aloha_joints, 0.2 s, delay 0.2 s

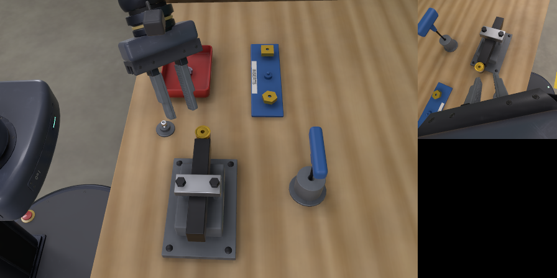R joints -22 26 107 -44 55 -73, 444 18 105, 23 -52 -82, -85 -52 10, 28. Torso joints 526. Base. Camera 516 -365 559, -5 57 -82, 100 0 -6
[-0.380, 0.459, 1.865, -0.767, 0.956, -1.272, 0.26, 0.526, 0.000, 0.000, 0.000]

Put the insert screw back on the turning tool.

[-0.265, 0.380, 1.897, -0.309, 0.856, -1.915, 0.26, 0.526, 0.000, 0.000, 0.000]
